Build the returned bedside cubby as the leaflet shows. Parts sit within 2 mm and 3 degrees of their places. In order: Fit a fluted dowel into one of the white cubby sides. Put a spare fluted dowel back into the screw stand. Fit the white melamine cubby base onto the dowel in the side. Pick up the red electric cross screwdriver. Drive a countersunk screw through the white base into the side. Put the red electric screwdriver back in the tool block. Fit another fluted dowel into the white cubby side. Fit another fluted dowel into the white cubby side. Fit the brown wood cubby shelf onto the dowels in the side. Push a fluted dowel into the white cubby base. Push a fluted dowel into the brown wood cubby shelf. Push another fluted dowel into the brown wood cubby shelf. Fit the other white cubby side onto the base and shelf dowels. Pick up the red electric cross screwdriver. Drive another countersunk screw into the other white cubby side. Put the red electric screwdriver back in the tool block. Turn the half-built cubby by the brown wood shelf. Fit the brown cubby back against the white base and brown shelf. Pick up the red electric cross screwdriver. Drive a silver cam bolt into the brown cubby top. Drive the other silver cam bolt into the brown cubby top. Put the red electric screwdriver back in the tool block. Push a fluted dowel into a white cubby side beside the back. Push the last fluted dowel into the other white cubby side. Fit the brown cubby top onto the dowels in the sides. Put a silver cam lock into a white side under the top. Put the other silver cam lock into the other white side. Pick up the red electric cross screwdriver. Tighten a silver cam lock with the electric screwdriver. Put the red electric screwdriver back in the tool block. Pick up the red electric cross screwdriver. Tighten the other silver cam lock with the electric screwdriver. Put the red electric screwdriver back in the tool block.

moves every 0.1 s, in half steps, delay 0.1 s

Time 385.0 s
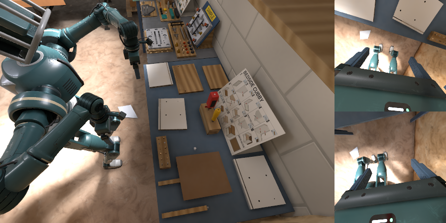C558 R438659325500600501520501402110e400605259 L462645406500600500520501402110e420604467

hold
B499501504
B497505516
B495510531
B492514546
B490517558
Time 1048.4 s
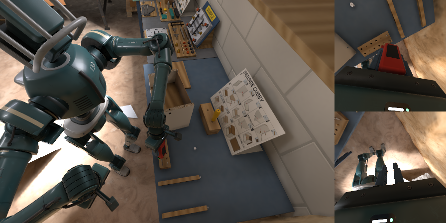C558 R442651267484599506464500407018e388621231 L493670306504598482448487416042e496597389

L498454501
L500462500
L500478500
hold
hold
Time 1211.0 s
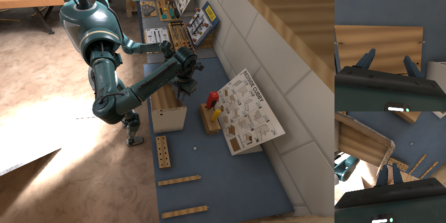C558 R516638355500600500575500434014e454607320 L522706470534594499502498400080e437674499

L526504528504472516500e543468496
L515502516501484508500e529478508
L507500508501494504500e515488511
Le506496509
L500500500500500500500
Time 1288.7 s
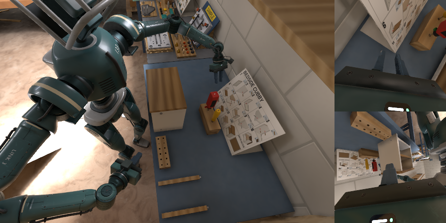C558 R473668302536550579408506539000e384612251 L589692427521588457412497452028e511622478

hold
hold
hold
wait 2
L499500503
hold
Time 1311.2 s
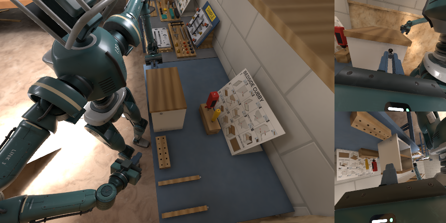C558 R473668302536550579408506539000e384611251 L484668429513499401401505487013e463598506

L500498489499498509500
L500498485499498507500
L502500482498500505500
L502500484499500503500
L502500488
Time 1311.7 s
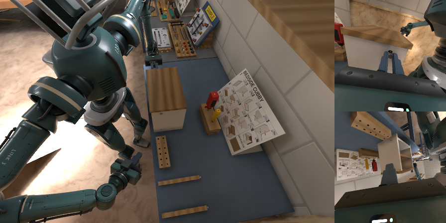C558 R473668302536550579408506539000e384611251 L484668425513499401401498487013e465599506

hold
hold
hold
L499500498
L500500496
L501500491
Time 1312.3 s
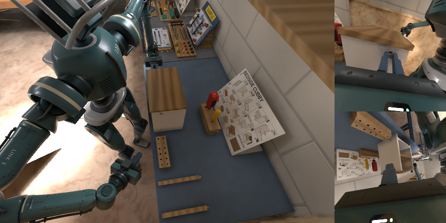C558 R473668302536550579408506539000e384611251 L484668424513499401401498487013e465599506

L503500490
L503500490
L501502491
hold
hold
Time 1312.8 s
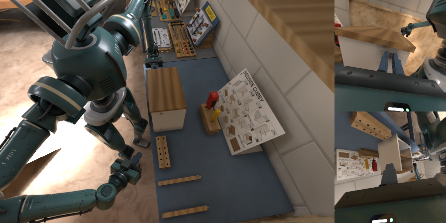C558 R473668302536550578408506539000e384611251 L484668422514499401401498486013e466600506

hold
hold
hold
L501502497502500499510
hold
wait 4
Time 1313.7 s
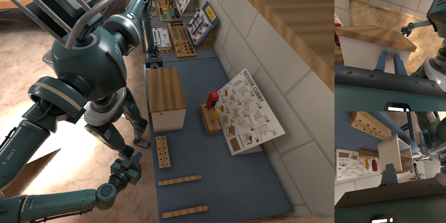C558 R473668302536550579408506539000e384611251 L485668422514499401401499486022e466600506

L497500503
L496500512
L497500519
L497498519e487494501
L498500512500500500478e492496501
Le498500501
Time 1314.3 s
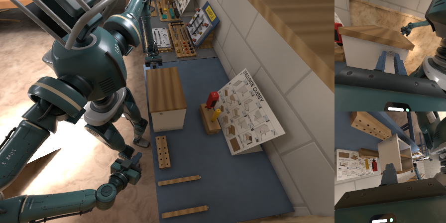C558 R473668302536550579408506539000e384612251 L484668426514500401401499486022e464598506

L501500497
L503500490
L502500484
L502500484
L501500491
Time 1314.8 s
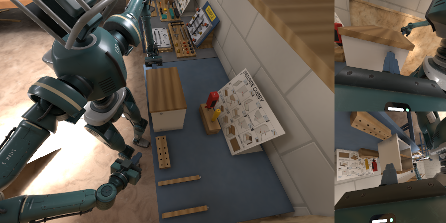C558 R473668302536550579408506539000e384611251 L484668423514499401401499486000e465599506

L499500503
L497500520
L494500545
L494500554
L494500545
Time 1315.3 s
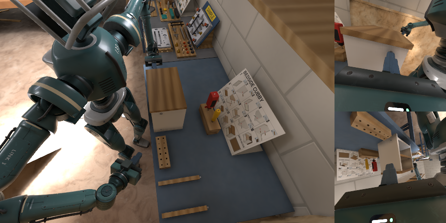C558 R473668302536550579408506539000e384611251 L483668429514500401401499486000e463597506

L496500527
hold
hold
hold
hold
L503498501500502500520
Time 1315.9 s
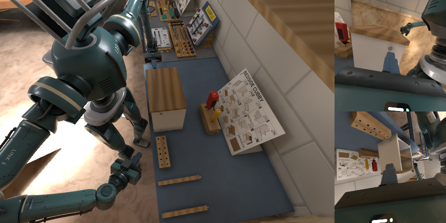C558 R473668302536550579408506539000e384611251 L483668434514500401401499486000e462596506

L505492502501504497500
L511482506501510491500
L518470508502516484500
L529460512503520480500e476484499
L533454513503524475500
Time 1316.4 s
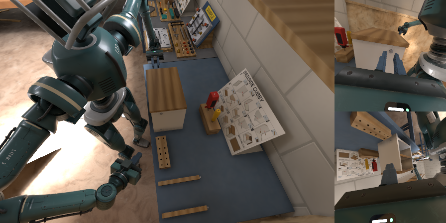C558 R473668302536550579408506539000e384612251 L487662436502500400400509498020e459593506

L534456510502526473500
L535462506502526473500
L534472499504526473500
L533480491504526473535
L535486486505526474500
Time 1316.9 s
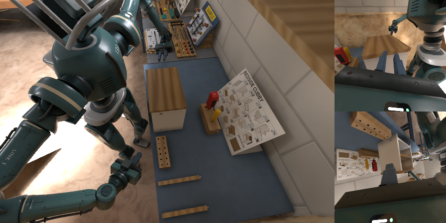C558 R473668302536550578408506539000e383612251 L495653437480506402407531521021e459593506

L534488482503526475500
L534490482502526473500
L535492484504526473500
L535492484505526474500
L535492484503526475500
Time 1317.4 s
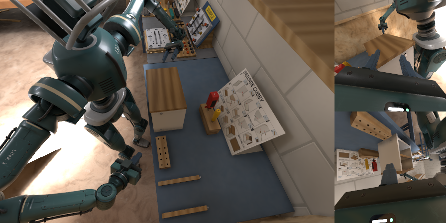C558 R473668302536550578408506539000e383612251 L504650433459517410426551543055e469601506

L536492483502526473500
L535492484504526473500
L535492484504526473500
L537494485504526473500
L537494485504526473500
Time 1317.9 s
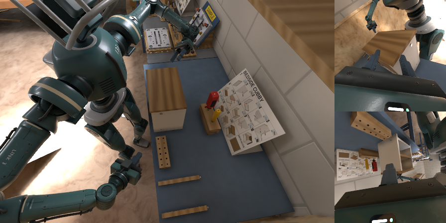C558 R473668302536550579408506539000e383612251 L514648429445533423454565561055e481609502

L537494485505526474500
L537492485505526474500
L539494484504526473500
L539494484504526473500e549510467
L539494484504526473500
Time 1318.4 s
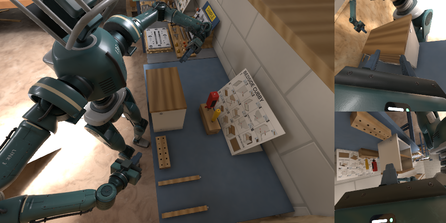C558 R473668302536550578408506539000e383612251 L525647425438551440488570571055e495615494

L538496481504526473500
L536500477505528474500
L536502473505528474500
L536506466504526473515
L533508463504526473500
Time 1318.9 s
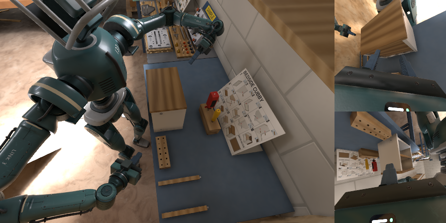C558 R473668302536550578408506539000e384612251 L535646419440568458523565572055e507617483

L532510461504526473500
L534510461504526473500
L536510460504526473500
L536508460504526473500
L536510460504526473500
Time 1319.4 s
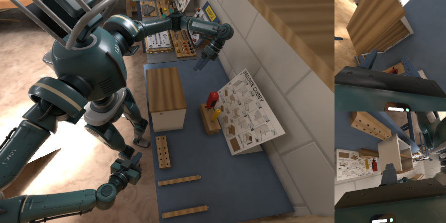C558 R473668302536550578408506539000e384612251 L545649409451583475556552564070e517616470

L536510460504526473500e524478458
L536508462504526473500e522474459
L536506462504526473500e519480460
L538508459502526473500
L538508459504526473500
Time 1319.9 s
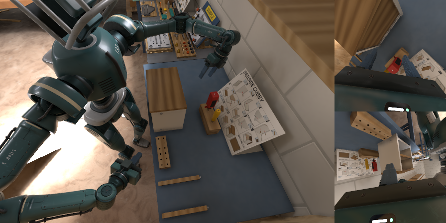C558 R473668302536550578408506539000e384612251 L555651398469594489581532549070e523612458

L538506459504526473500
L538506459504526473500
L536508460502526473500
L531512464504524477500
L528514472503518481500
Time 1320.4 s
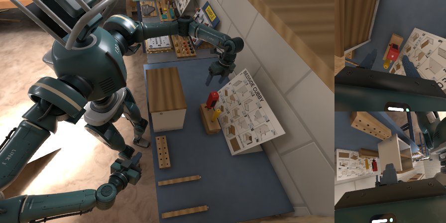C558 R473668302536550579408506539000e384612251 L565653387491600497596509527070e526610448

L519516482501512487500
L509516490
L503512497501502497500
hold
L499502498
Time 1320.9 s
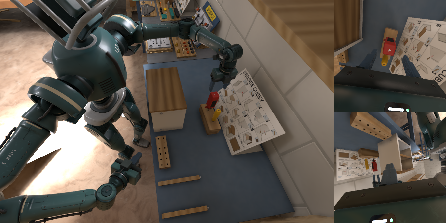C558 R473668302536550579408506539000e384612251 L568657383499600499598501519070e526611446

hold
L500500500
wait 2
L500502500
L499506498497500499500
L499516496
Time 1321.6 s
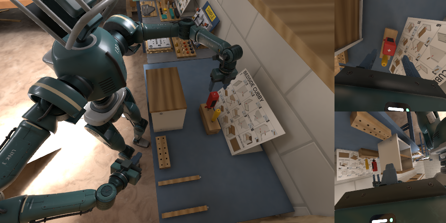C558 R473668302536550579408506539000e384612251 L568658383499600499598501519070e526611446

L499526496497498499500
L498538494
L499546496
L499552496
L499556498
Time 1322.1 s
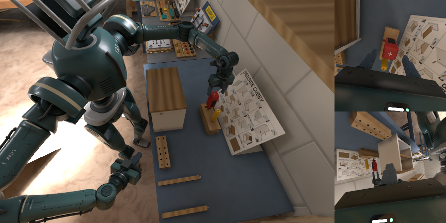C558 R473668302536550579408506539000e384612251 L567668382500600498598501520070e526616446

L502558499
L502558499
L499554498
L499544498500500500460
L500530500500500500460
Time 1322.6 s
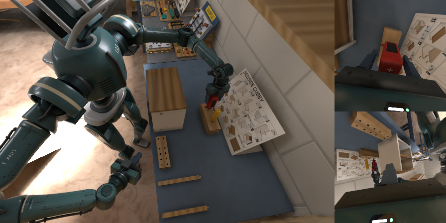C558 R473668302536550579408506539000e384612251 L567683382500600498598501520062e525622445

L500514500500500500460
L500504500500500500463
hold
hold
hold
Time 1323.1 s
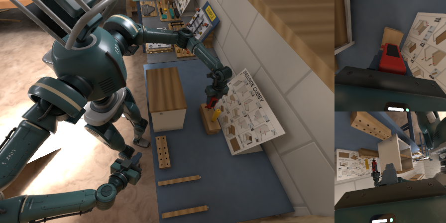C558 R473668302536550579408506539000e384612251 L567685381499600498598501520042e525623445

L502496499
L502490499499500498500
L501472502
L501452502
L501438502
L500428500
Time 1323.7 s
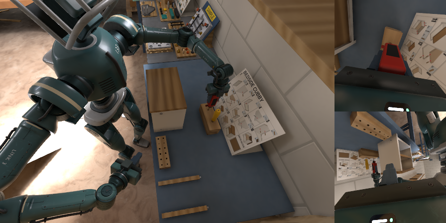C558 R473668302536550579408506539000e384612251 L567676382499600497598501520042e526620446

L500428500
L501432502
L501446502
L500460500
L500480500
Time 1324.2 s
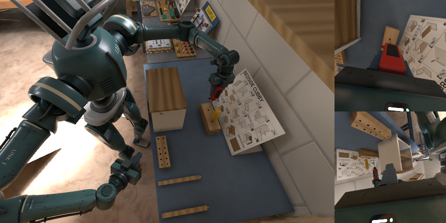C558 R473668302536550579408506539000e384612251 L568661382500600497598501520042e526613446

L500492500
hold
hold
R500496504499498498500 L498496505
R502492510498494494500 L495496515496498501500
R504480522493484488500 L489496537493496503500
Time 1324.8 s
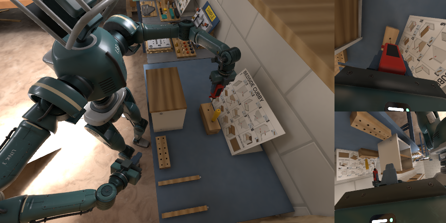C558 R473667303536550579407508537000e384612251 L567659383500600496598501521042e526613448

R506468536488476481500 L482496559489494504500
R507458551483468474500 L478492580485494506500
R508450559481462469500 L472492593483494507500
R509446561479458468500 L471492600481492506500
R510444563479456468500 L470492602481490506500
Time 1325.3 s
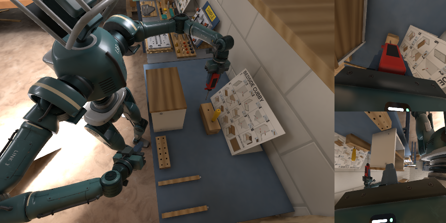C558 R475656316524555580406535504000e391614249 L561658405496598482596509526042e516615472

R510448563480456467500 L472490602481492507500
R510454563480456467500 L471490600481492507500
R510464563480458467500 L468492597480490508500
R509476561480458467500 L464494594478490509500
R511488560480458467500e588500504 L459498585475490508500
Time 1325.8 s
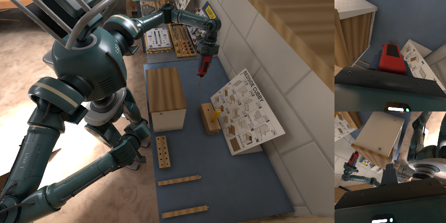C558 R477646331512564576425556464000e411617247 L553657429492593465593519531042e495612494

R511496560480458467500 L455502576471488509500
R511498560478458466500 L451504571470486510500
R513500559478458466500 L448504570468484511500
R513500559480456467500 L446506569468484513500
R512500558480458467500 L448504570468486511500e430478519
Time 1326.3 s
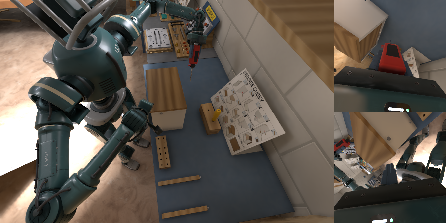C558 R480645350505576564472563427000e436616253 L538658451491577437585539535042e471605505

R512498558479458468500 L450504569468486511500e439486514
R513498559479458468500 L448504568466486511500e450488509
R515498559480458467500 L444506565466486511500e451490507
R517498558480458465500 L439506559468486511500
R515500559478456466500 L428510541468486511500
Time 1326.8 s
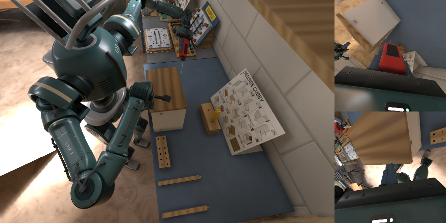C558 R484644366508586551522548415000e459610266 L524659469495553415576558531042e457602508

R515498559479456468500 L420514525467486513500
R517498558480458467500 L409516510467486513500
R517498558480458467500 L403518500468486511500
R516496556480458467500e543462569 L399520495468486511500
R515496554481462469500e535462566 L401522494468486511500
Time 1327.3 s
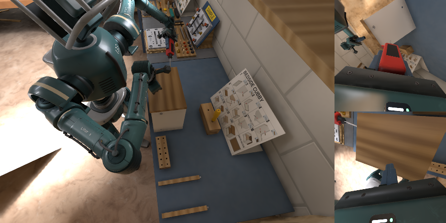C558 R488644380516590540562522425000e475601286 L502664472503527404566572522042e444600508

R514496546483468474500e526466561 L405520493468486511500
R510498535488476481500 L412518490471488509500
R506498519493486488500 L431514484478492509500
R503498507498494494500 L454510482485494506500
R503500501499498498500 L476504484491498504500
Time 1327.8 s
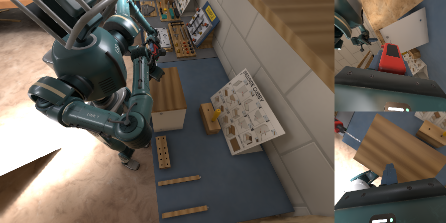C558 R490643390525591534580500440000e479596296 L479669468513501401557582509042e437603507

L491500488496500501500
hold
L499500498
hold
hold
hold
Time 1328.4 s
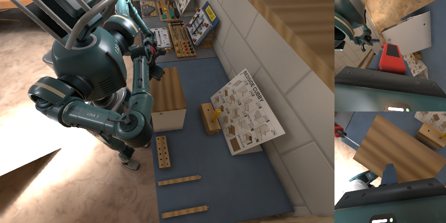C558 R490643390525591534580500441000e479596296 L477669467514500401557582508042e436604507

R500506500 L501498497
R499518498 L503496497
R499534496502500499500 L505494491497500499500
R499546496 L506492487
R499544496 L505494481
R499536496 L506496476
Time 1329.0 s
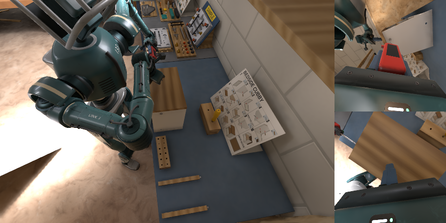C558 R490651389525590534580500440000e479601295 L479668465513499401557582507042e436603507

R499528498 L506496476
R500524500 L503498480
R500520500 L501498487
R500520500
R500522500 L502500499
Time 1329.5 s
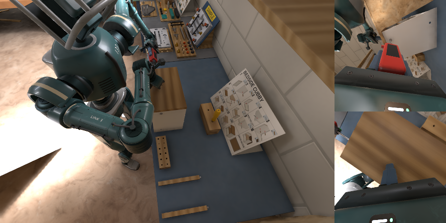C558 R490656389526590535580500440000e479604295 L479668459514499401557582507042e436603507

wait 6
L503500501
hold
hold
hold
hold
hold
L504498499
hold
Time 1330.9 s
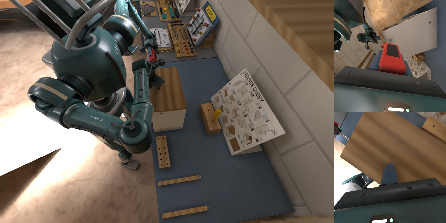C558 R490656389526590535580500440000e479604295 L480668459513499401557582507042e436603507

L503500501
hold
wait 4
L500498500
hold
hold
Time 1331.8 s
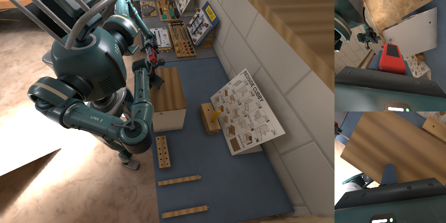C558 R490656389526590535580500440000e479604295 L479668459513499401557582507042e436603507

hold
L503500497
L502500495
L503500492
L503500492
L503500490
